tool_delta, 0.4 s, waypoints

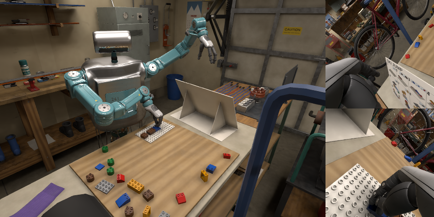R -28 619 995, 2 100 1, 76 -1 -65, 0, tips 15 54 119, 24 47 124, 5 38 117. L 262 250 1161, 0 100 -1, -52 1 85, 96, tips 15 12 123, 21 -106 124, 4 -106 125. Base. Camera 657, 0 45 89, 100 -1 0

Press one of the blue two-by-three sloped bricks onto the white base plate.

R492501484500498500501t505520488i494487493m500498500 L501498500499500500500 B500500500
